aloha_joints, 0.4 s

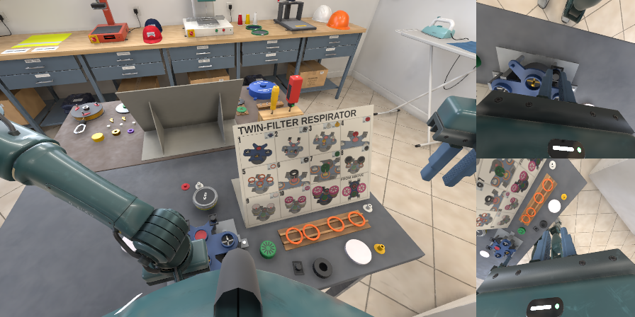R joints 119 79 -99 125 -74 103 -111, 330 -330 317, 0 0 -100, -38 -92 0, 21. L joints 92 29 -127 136 -116 65 125, 248 112 72, 1 0 -100, -23 97 0, 14. Torso joints 502. Base. Head 0 45. Camera 108 0 573, 71 0 -70, 0 -100 0
[1.610, 0.513, -2.209, 2.365, -2.028, 1.131, 2.181, 0.12, 2.079, 1.382, -1.727, 2.179, -1.296, 1.797, -1.930, 0.19, 0.502, 0.000, 0.000, 0.000, 0.000, 0.780]

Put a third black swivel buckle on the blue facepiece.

[1.624, 0.503, -2.223, 2.367, -2.028, 1.119, 2.192, 0.26, 2.082, 1.378, -1.724, 2.175, -1.291, 1.802, -1.929, 0.19, 0.500, 0.000, 0.000, 0.000, 0.000, 0.780]
